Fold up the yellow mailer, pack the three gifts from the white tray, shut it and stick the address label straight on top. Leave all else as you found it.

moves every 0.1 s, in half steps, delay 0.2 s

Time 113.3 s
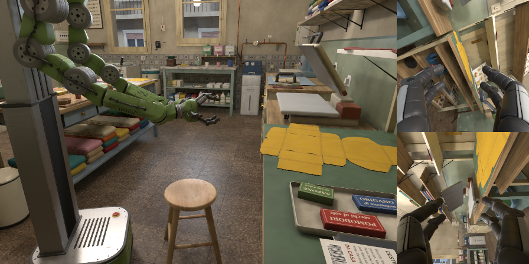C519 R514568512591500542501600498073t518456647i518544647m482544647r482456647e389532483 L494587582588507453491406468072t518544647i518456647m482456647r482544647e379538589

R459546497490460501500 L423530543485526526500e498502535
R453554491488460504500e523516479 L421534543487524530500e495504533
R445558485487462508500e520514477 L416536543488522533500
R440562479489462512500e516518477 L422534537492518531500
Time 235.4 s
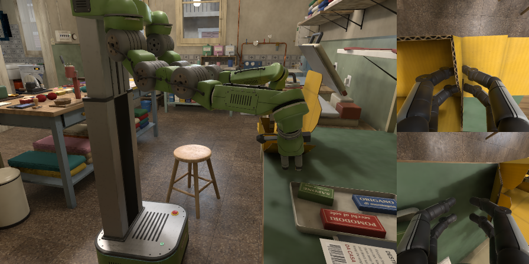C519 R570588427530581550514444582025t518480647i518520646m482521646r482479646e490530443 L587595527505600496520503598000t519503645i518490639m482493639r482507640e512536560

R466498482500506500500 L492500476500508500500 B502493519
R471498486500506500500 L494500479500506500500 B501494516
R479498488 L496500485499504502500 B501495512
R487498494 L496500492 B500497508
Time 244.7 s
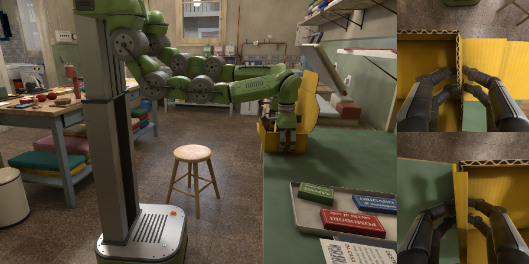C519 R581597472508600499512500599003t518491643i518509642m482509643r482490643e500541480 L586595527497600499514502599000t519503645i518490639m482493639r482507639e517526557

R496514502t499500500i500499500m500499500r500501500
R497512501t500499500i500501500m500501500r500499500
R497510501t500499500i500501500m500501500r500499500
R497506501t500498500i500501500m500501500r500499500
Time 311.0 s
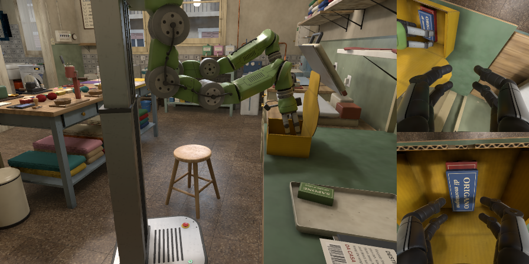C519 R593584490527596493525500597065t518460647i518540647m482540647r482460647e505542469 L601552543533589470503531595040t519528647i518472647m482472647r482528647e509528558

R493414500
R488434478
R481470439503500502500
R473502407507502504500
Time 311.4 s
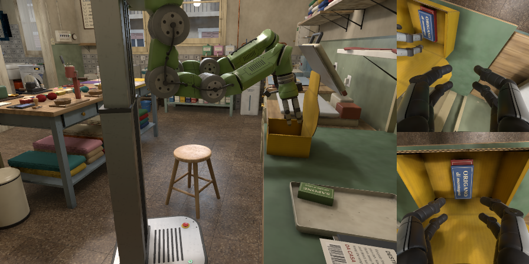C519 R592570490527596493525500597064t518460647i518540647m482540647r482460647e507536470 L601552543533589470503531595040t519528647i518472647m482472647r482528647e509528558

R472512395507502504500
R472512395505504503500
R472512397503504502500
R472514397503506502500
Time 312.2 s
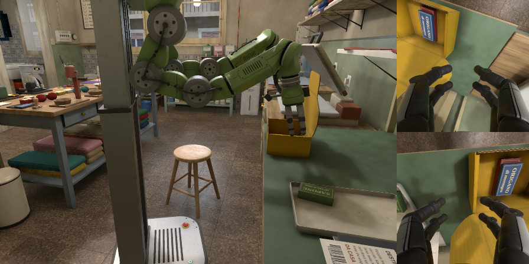C519 R582570453524597499529494595064t518460647i518540647m482540647r482460647e495539457 L601552543533589470503531595040t519528647i518472647m482472647r482528647e509528558

R486526399498512503500
R488530398496512502500
R492530401496510502500
R494532400495510504500
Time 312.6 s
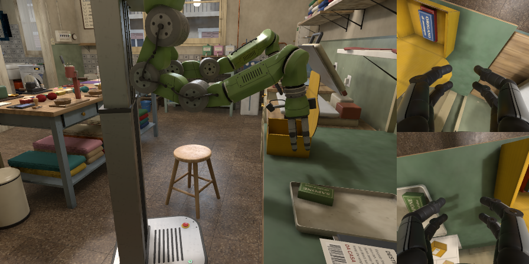C519 R578576429522598498537494593064t518460647i518540647m482540647r482460647e495542451 L601552543533589470503531595040t519528647i518472647m482472647r482528647e509528558

R497534400493510503500
R499534401492508502500
R499534401493508500500
R499526422494508501500
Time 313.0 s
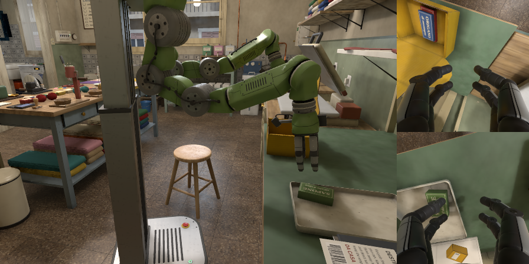C519 R577583408519598494543497590064t518460647i518540647m482540647r482460647e499544444 L601552543533589470503531595040t519528647i518472647m482472647r482528647e509528558

R498510460
R498500492
hold
hold
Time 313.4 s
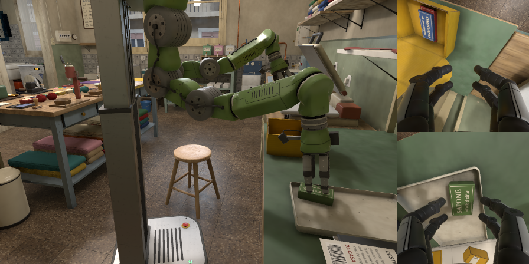C519 R577588395518598491547499588064t518460647i518540647m482540647r482460647e502545440 L601552542533589470503531595040t519528647i518472647m482472647r482528647e509528558

hold
hold
R501498503
hold
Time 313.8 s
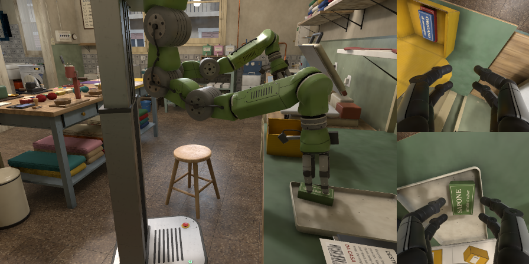C519 R577588395518598490547500588064t518460647i518540647m482540647r482460647e502545441 L601552543533589470503531595040t519528647i518472647m482472647r482528647e509528558

hold
hold
R497516498500502500500
R494532494500504500500
R492528490
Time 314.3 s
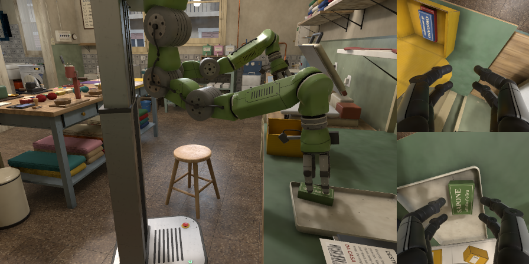C519 R577588395518598490547500588064t518460647i518540647m482540647r482460647e502545441 L601552543533589470503531595040t519528647i518472647m482472647r482528647e509528558

R491508489
R489498488
R489498488
R494504494
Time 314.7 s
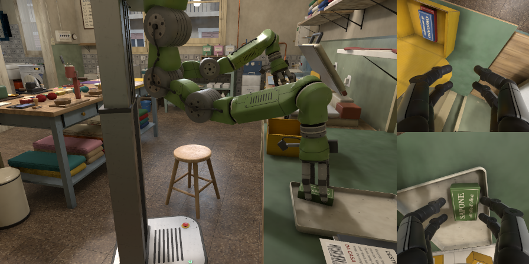C519 R576592393518598490548500587065t518460647i518540647m482540647r482460647e501546440 L601552543533589470503531595040t519528647i518472647m482472647r482528647e509528558

R497510501
R499514504
R499516504
hold
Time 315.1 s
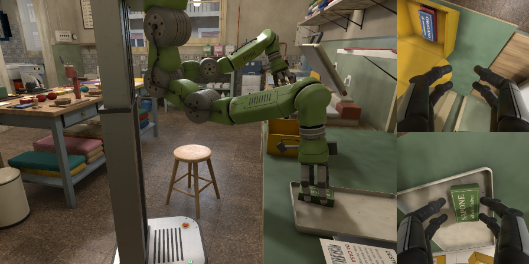C519 R575594392518598490548500587064t518460647i518540647m482540647r482460647e501547440 L601552543533589470503531595040t519528647i518472647m482472647r482528647e509528558

hold
hold
hold
hold
Rt500503500i500497500m500497500r500503500
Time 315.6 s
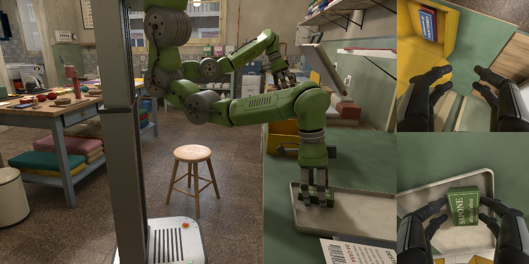C519 R575596392518598490549500587064t518460647i518540647m482540647r482460647e501548440 L601552543533589470503531595040t519528647i518472647m482472647r482528647e509528558

Rt500509500i500492500m500492500r500508500
Rt500512500i500488500m500488500r500512500
Rt500512500i500488500m500488500r500512500
Rt500501500i500496500m500495500r500504500
Rt500507498i500491498m500490498r500509498
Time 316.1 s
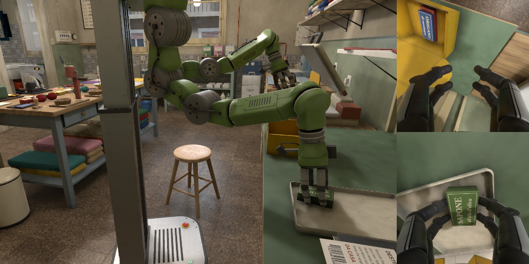C519 R576596392518598490549500587048t518468647i518533647m482533647r482468647e501548440 L601552543533589470503531595040t519528647i518472647m482472647r482528647e509528558

Rt500514495i500481494m500480494r500518494
Rt500519494i500474492m500474492r500525492
Ri500475492
Rm500475492
hold
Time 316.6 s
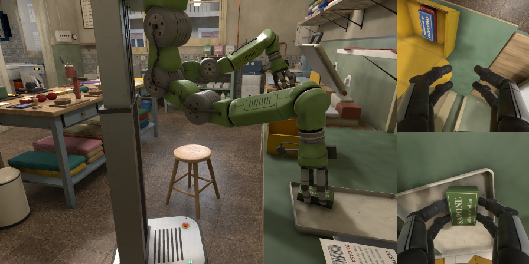C519 R575596392518598490549500587046t518469646i518531646m482532647r482470647e500548440 L601552543533589470503531595040t519528647i518472647m482472647r482528647e509528558

hold
R499494502
R499482502
R499468502
R496460502
R496460502
R497472501
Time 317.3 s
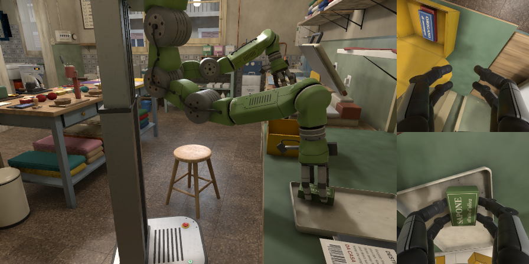C519 R576592392518598490549500587046t518469646i518531646m482532647r482470647e501546440 L601552543533589470503531595040t519528647i518472647m482472647r482528647e509528558

hold
hold
hold
R496484543500498500500
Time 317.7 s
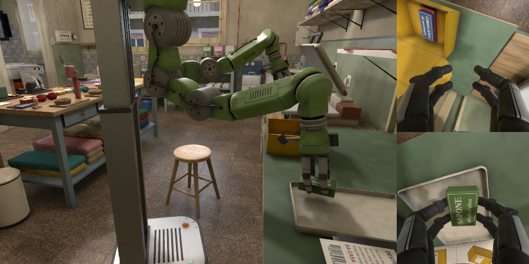C519 R575588392518598490549500587046t518469646i518531646m482532647r482470647e501544440 L601552543533589470503531595040t519528647i518472647m482472647r482528647e509528558

R493468587501494498500
R490462609501492498500
R489464610503490499500
R495466609503490499500
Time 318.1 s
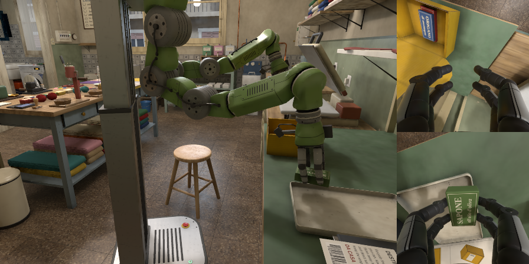C519 R575583406519598491546500589046t518469646i518531646m482532647r482470647e497544446 L601552543533589470503531595040t519528647i518472647m482472647r482528647e509528558

R500468608502492501500
R504468609502492501500
R506468610502492501500
R509468609503492502500
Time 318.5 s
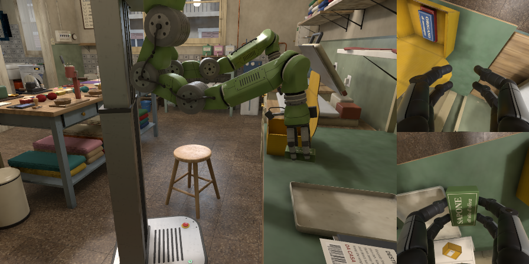C519 R575577428520598492540499591046t518469646i518531646m482532647r482470647e493541452 L601552543533589470503531595040t519528647i518472647m482472647r482528647e509528558

R509472609503490502500
R513474610503490499500
R516478609503490499500
R522480608503490499500
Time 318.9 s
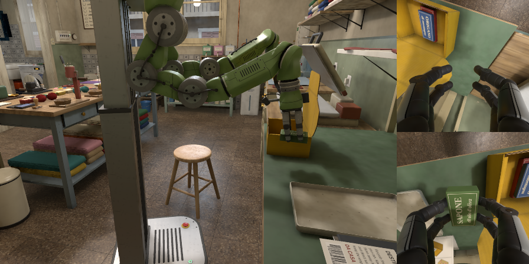C519 R577572447519598494535499594046t518469646i518531646m482532647r482470647e493538456 L601552543533589470503531595040t519528647i518472647m482472647r482528647e509528558

R524484608503490499500
R530490606501490498500
R533494606500492500500
R537494606498494499500
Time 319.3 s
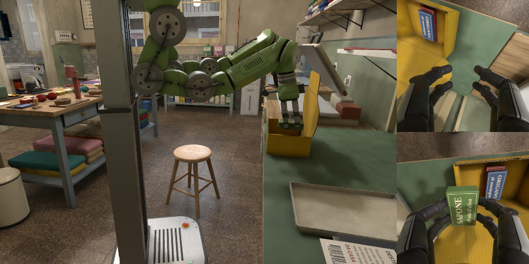C519 R583569472520598496528498596046t518469646i518531646m482532647r482470647e499534462 L601552543533589470503531595040t519528647i518472647m482472647r482528647e509528558

R537500599497496501500
R526524563498496499500
R511550524
R501566498
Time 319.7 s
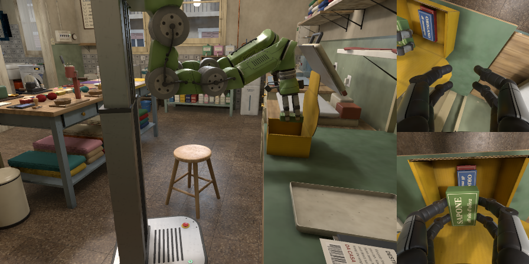C519 R591570491519598494525501597046t518469646i518531646m482532647r482470647e509531470 L601553543533589470503531595040t519528647i518472647m482472647r482528647e509528558

R499564494
R501550496
R499536497
R498528499
